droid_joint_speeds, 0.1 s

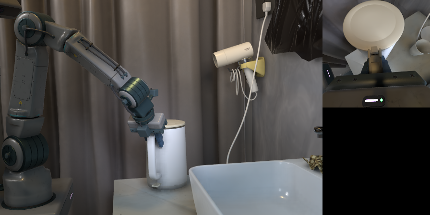R joints 38 6 18 124 47 53 70, 476 -11 965, 31 54 -79, 87 -50 0, 26. Torso joints 411. Camera 368 -1119 1203, 12 99 -11, 99 -12 -3

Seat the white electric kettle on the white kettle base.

[0.06, -0.03, -0.02, -0.05, 0.14, 0.19, -0.11, 1.00, 0.001]
